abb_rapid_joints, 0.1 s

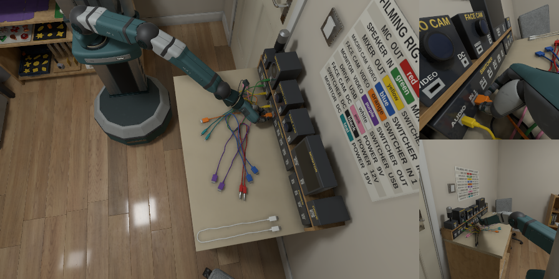R joints -54 72 48 -5 72, 542 729 35, -9 86 -50, 100 8 -4, 6, tips 13 32 124, 15 61 125, 7 45 63. Torso joints 506. Base. Camera 1003 355 996, -37 10 -92, 17 99 4
MoveAbsJ [-54.2,72.5,47.5,-4.8,72.4], vmax, fine, tool0;
g_MoveTo 6.2;
Set_thumb [13.0,32.0,124.2];
Set_index [15.4,61.2,125.5];
Set_middle [6.9,45.2,63.0];
Set_torso [506.2];
Set_base [0.0,0.0,0.0];

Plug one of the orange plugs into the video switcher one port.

MoveAbsJ [-55.0,73.7,45.4,-4.2,72.3], vmax, fine, tool0;
g_MoveTo 0.0;
Set_thumb [19.7,62.8,111.3];
Set_index [21.8,31.2,111.3];
Set_middle [6.9,45.3,63.1];
